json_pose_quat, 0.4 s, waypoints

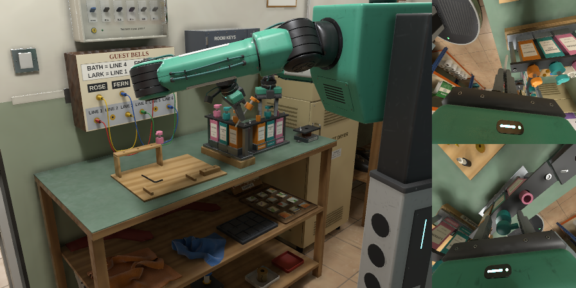R 664 11 162, 0 0 -100, -26 -97 0, 58. L 467 233 219, 11 -43 -89, 99 1 12, 5. Base. Camera -809 821 594, 88 -33 -32, -36 -93 -2
{"right": {"position": [0.664, 0.011, 0.162], "rotation": [0.002, 0.991, -0.132, 0.000], "gripper": 0.058}, "left": {"position": [0.467, 0.233, 0.219], "rotation": [0.200, 0.693, 0.683, -0.114], "gripper": 0.005}, "base": [0.000, 0.000, 0.000]}

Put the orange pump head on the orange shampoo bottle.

{"right": {"position": [0.664, 0.011, 0.163], "rotation": [-0.001, 0.947, 0.322, -0.001]}, "left": {"position": [0.466, 0.233, 0.219], "gripper": 0.000}}
